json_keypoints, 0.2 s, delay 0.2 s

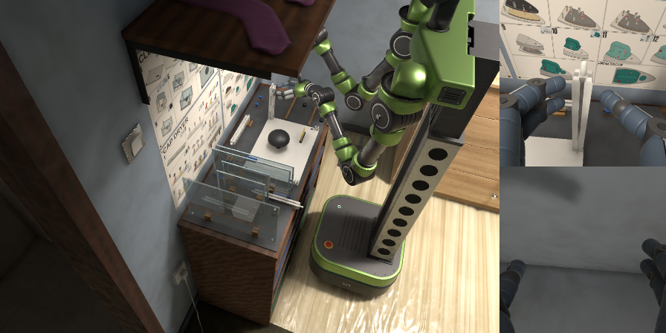R 611 -468 1053, 72 -64 -27, 20 -17 96, 123, tips 0 -71 145, 12 69 146, -12 69 146. L 566 -117 1012, 96 4 -29, 3 -100 -3, 36, tips 0 27 145, 12 -26 146, -12 -26 146. Base. Camera 185 1222 2105, 23 -60 -76, -93 -36 0
{"right": {"points": [524.0, -391.9, 1085.6, 596.1, -456.1, 984.8, 625.2, -480.8, 1122.1], "thumb": [0.0, -70.8, 145.0], "index": [11.5, 68.7, 146.5], "middle": [-11.5, 69.1, 146.2]}, "left": {"points": [451.8, -121.3, 1046.7, 567.3, -144.8, 1010.9, 565.7, -89.0, 1012.6], "thumb": [0.0, 27.0, 145.4], "index": [11.5, -26.0, 146.2], "middle": [-11.5, -26.0, 146.2]}, "base": [0.0, 0.0, 0.000]}

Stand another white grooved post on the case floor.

{"right": {"points": [523.6, -391.8, 1085.8, 595.7, -456.0, 985.1, 624.7, -480.7, 1122.3], "thumb": [0.0, -70.5, 144.9], "middle": [-11.5, 69.2, 146.2]}, "left": {"points": [414.8, -122.2, 1058.1, 530.3, -145.7, 1022.2, 528.7, -89.7, 1024.0], "index": [11.5, -26.1, 146.1], "middle": [-11.5, -26.1, 146.2]}, "base": [0.1, -0.1, 0.000]}
